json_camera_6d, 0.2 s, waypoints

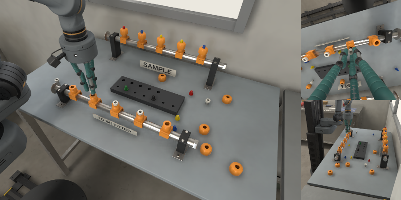R -214 -44 695, -1 70 72, -100 2 -3, 18. Base. Camera 600, 1 -70 -71
{"arm": {"position": [-0.214, -0.044, 0.695], "rotation": [0.041, 0.715, -0.698, -0.999, 0.025, -0.034], "gripper": 0.018}, "base": [0.000, 0.000, 0.000]}

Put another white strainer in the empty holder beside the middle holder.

{"arm": {"position": [-0.214, -0.038, 0.702], "rotation": [0.041, 0.714, -0.699, -0.999, 0.024, -0.034], "gripper": 0.016}, "base": [0.000, 0.000, 0.000]}
